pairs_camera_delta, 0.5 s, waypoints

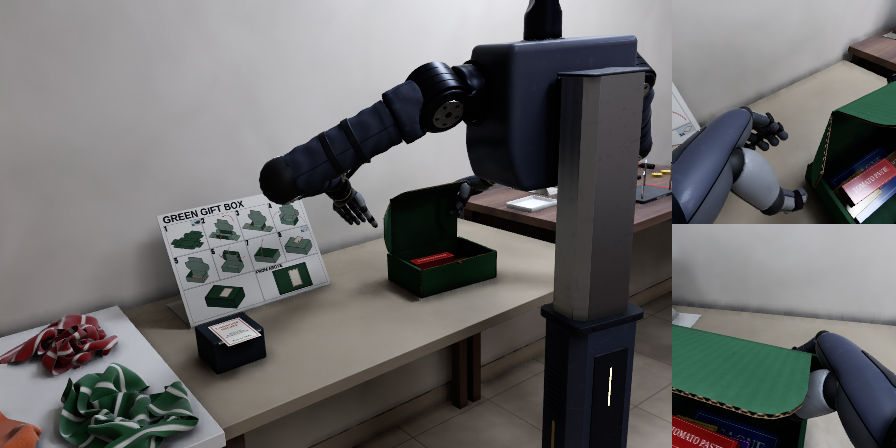R 332 -36 1775, -47 88 2, -41 -24 88, 2, tips 15 40 122, 21 57 124, 4 58 123, -12 59 121, -28 58 109. L 90 -13 1646, 60 71 35, 24 26 -93, 65, tips 15 -7 124, 21 -86 125, 4 -86 125, -12 -87 122, -27 -89 109. Base. Camera 658, -7 -96 -28

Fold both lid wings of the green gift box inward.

R: position x=-1 y=+3 z=+0 rotation rx=-0.3 ry=+0.1 rz=-0.3 grip=-2 thumb thumb_x=+4 thumb_y=+17 thumb_z=-7 index index_x=-1 index_y=-11 index_z=-4 middle middle_x=+1 middle_y=-9 middle_z=-5 ring ring_x=+0 ring_y=-6 ring_z=-3 little little_x=+0 little_y=+0 little_z=+0 | L: position x=-2 y=-3 z=+7 rotation rx=+0.2 ry=+2.1 rz=+0.5 grip=+1 thumb thumb_x=+0 thumb_y=+0 thumb_z=+0 middle middle_x=+0 middle_y=+0 middle_z=+0 ring ring_x=+0 ring_y=+0 ring_z=+0 | base forward=+0 left=+0 turn_left=+0.0
